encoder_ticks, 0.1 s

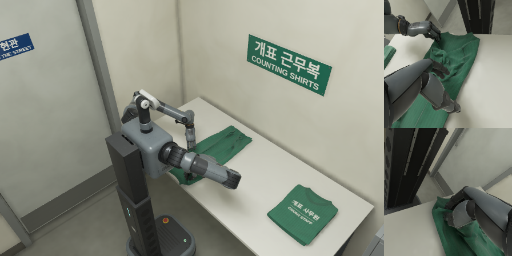R joints 42 64 -84 128 91 -43 -66, 269 -73 28, -7 9 -99, -52 85 11, 0, tips 18 46 120, 25 60 125, 6 58 124, -13 54 121. L joints 55 61 -75 113 92 -64 -65, 453 144 82, 14 22 -97, 51 82 26, 80, tips 17 2 123, 28 -94 124, 6 -95 125, -17 -95 121. Torso joints 733. Base. Camera -595 -1146 1668, 49 58 -65, 74 -67 -4
2530,2782,1087,3510,3087,1560,1302,0,18,46,120,25,60,125,6,58,124,-13,54,121,2676,2745,1194,3329,3092,1323,1305,80,17,2,123,28,-94,124,6,-95,125,-17,-95,121,733,0,0,2048

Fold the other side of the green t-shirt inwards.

2530,2778,1086,3514,3079,1562,1313,10,16,33,124,25,61,125,6,61,124,-14,61,121,2676,2745,1194,3329,3092,1323,1305,80,17,2,123,28,-94,124,6,-95,125,-17,-95,121,733,0,0,2048
